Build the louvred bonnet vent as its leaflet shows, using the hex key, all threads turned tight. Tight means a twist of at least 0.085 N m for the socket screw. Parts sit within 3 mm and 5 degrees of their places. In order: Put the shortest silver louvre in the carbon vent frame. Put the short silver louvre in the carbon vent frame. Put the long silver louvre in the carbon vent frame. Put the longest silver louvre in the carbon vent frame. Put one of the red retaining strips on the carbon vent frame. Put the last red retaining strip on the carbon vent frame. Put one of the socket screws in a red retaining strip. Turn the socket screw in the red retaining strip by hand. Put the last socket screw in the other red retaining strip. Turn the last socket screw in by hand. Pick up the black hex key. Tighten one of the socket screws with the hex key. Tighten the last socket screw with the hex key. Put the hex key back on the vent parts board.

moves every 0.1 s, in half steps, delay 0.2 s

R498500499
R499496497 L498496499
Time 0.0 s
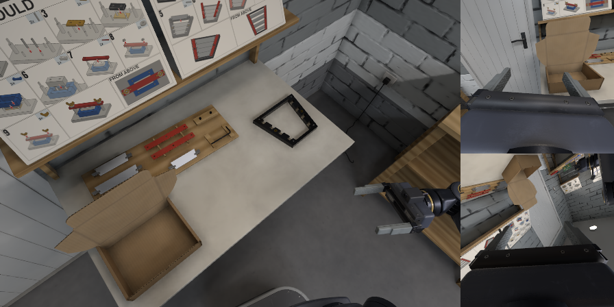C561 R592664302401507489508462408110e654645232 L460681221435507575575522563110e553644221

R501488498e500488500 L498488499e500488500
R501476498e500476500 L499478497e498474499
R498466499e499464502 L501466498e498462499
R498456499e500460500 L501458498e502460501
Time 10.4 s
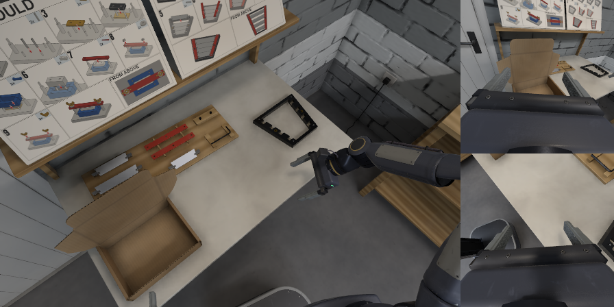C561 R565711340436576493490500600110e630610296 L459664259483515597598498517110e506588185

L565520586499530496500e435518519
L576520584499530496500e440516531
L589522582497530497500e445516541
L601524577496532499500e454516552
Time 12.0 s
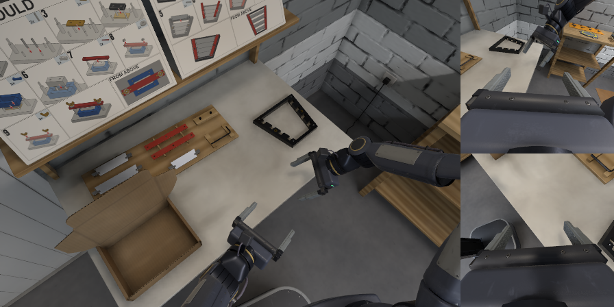C561 R565711340436576493490500600110e630610296 L547689302564536568574495433110e492599232

L589532466494524513500e550506541
L579530465494522511500e550504535
L569530463496522511500e548506528
L557526466497518510500e543506522
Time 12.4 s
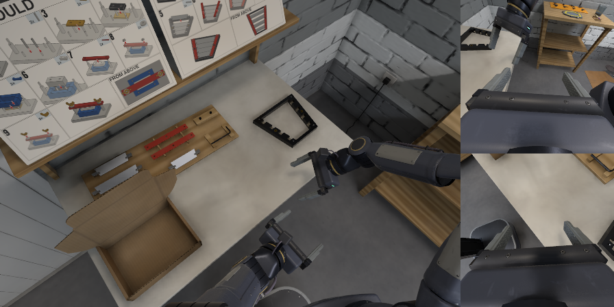C561 R566711340436576493490500600110e630610296 L567696296572545553560497420110e502600241

L549524465497516510500e538504519
L539520471498514508500e533504515
L531516476498510506500
L521512482498508506500
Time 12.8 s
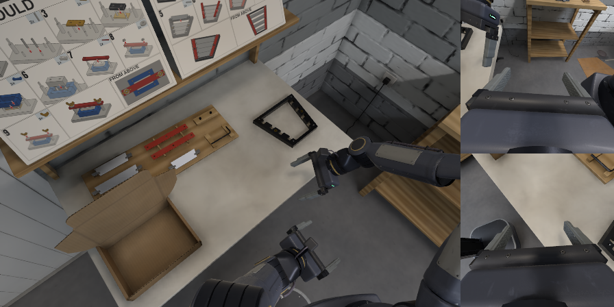C561 R566711340436576493490500600110e630610296 L580703288575552541549499413110e511600245

L515508486
L507502492
hold
hold
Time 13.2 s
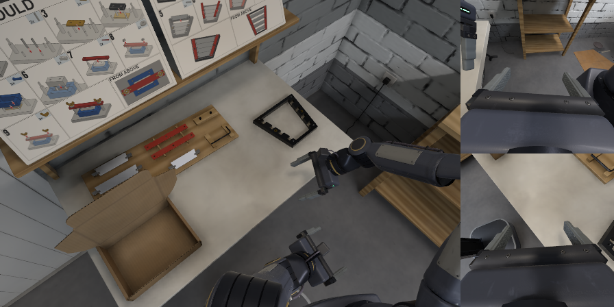C561 R566711340436576493490500600110e630610296 L584705286575555538545500411110e514601246

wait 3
L499498496
hold
hold
L499498497
hold
hold
B504499506
B513499519
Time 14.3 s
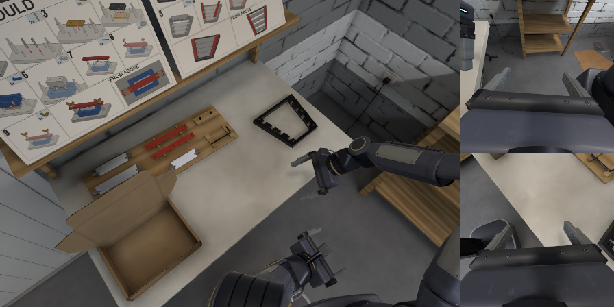C561 R566711340436576493490500600110e630610296 L584704286575554538546500411110e514601246

B523498534
B532497546
B539496557
B546496568
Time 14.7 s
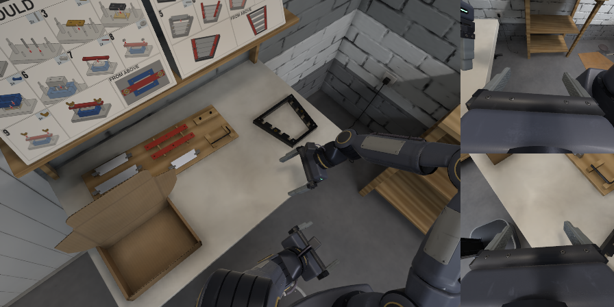C561 R551711346437576488482500598110e619610309 L574704294571554544553500415110e508601248

B548497572
B551497575
B551497575
B548497570
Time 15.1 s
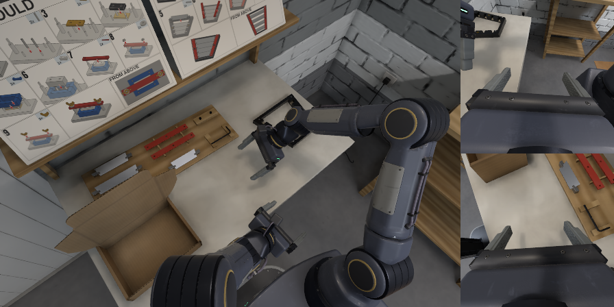C561 R514711358440576475461500592110e588610335 L548704311560554558570500428110e493601252

B544497565
B537497555
B529497544
B520498530
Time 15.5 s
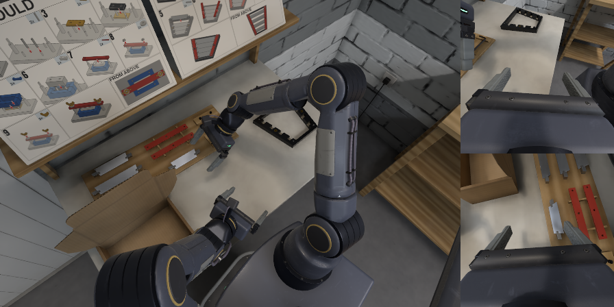C561 R480711361447576464445501583110e557610352 L521705321548554569582500443110e478601253

B510499515
hold
hold
hold
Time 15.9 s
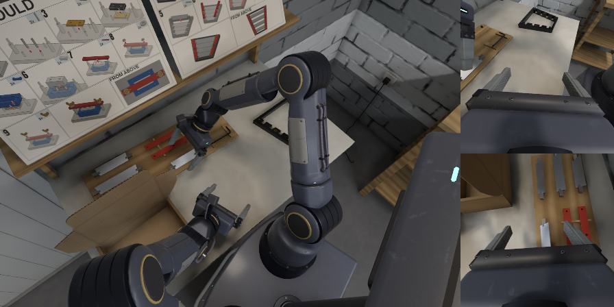C561 R469711360449576461440500580110e547609356 L513704323544554571585500447110e474600253

hold
hold
hold
R489506494500500500460
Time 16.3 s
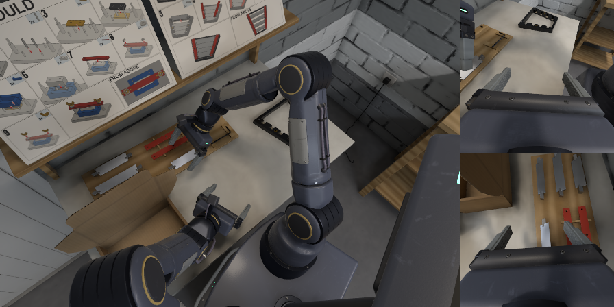C561 R469711360449576461440500580110e547610356 L513704323544554571585500447110e474601253

R473518491500500500460
R454538485500500500460
R447552483502500501500
R454548485
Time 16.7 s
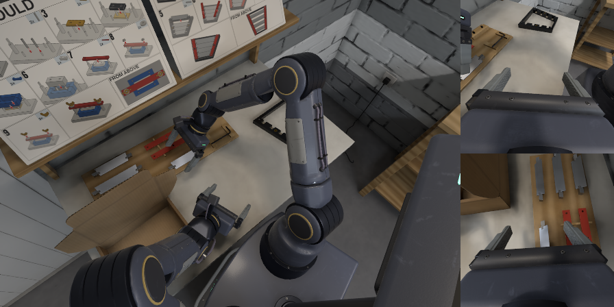C561 R463717359449576461440501580106e542613358 L513704323544554571585500447110e474601253

R470534490502500501460
R487516494502500501460
R497504495500500500460
R501498498500500500468
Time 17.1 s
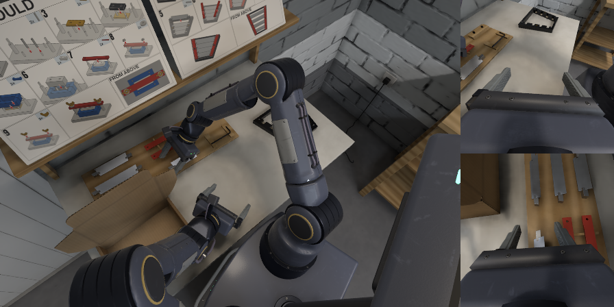C561 R457724357449577461440500580056e536620361 L513704323544554571585500447110e474601253

hold
hold
hold
R501504498
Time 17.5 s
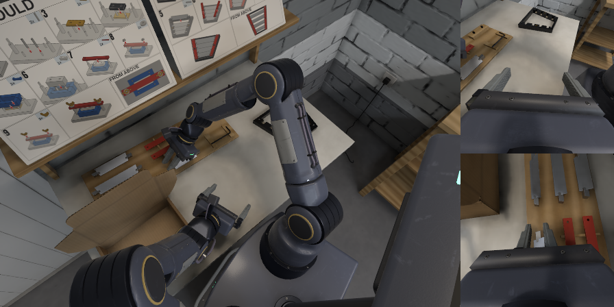C561 R457724357449577461440500580024e535620361 L513704323544554571585500447110e474601253

R503510499
R503518499
R501522498
R501518498
R501512498
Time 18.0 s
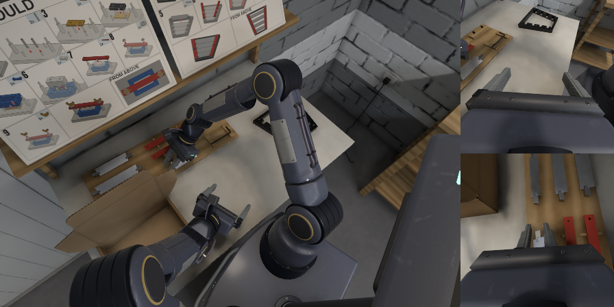C561 R457727357449577461440500580024e535622363 L513704323544554571585500447110e474601253

hold
hold
hold
R501498498502502501476
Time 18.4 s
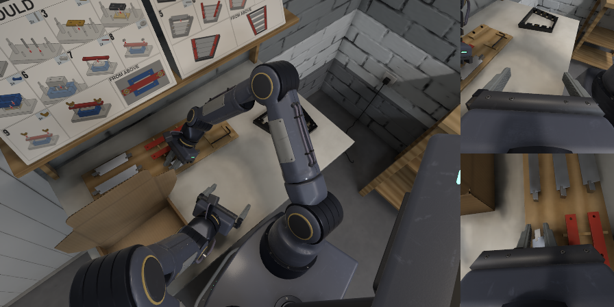C561 R457729357449577461440500580024e534623364 L513704323544554571585500447110e474601253

hold
R501498498500500500500
hold
hold
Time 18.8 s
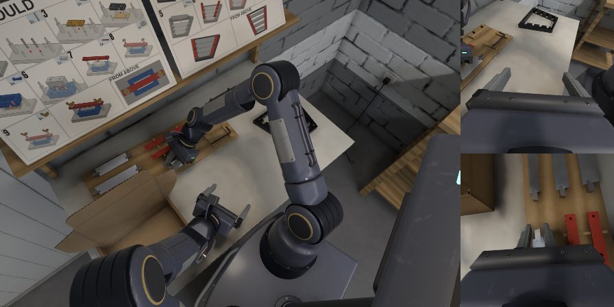C561 R457729357448577462440500580015e535623363 L513704323544554571585500447110e474601253

hold
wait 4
R501494496
R501488496
R508476501
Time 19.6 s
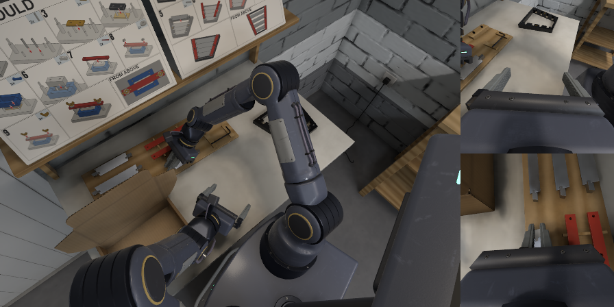C561 R457729357448577462440500580011e535623363 L513704323544554571585500447110e474601253

R520468504
R542468512498500499500
R566474517495498496500
R587480524495498496500
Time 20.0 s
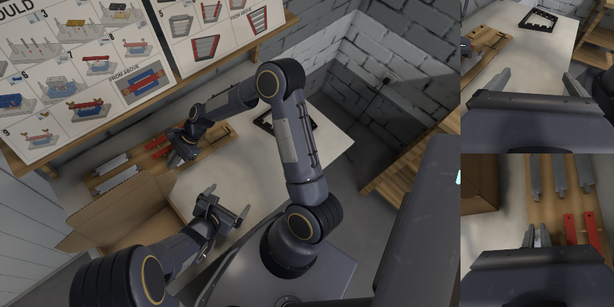C561 R461723358449577461440500580011e539619362 L513704323544554571585500447110e474601253

R596486527495498496500e549480497
R602488529495498496500e547482496
R601490526495498496500
R600490528495498496500
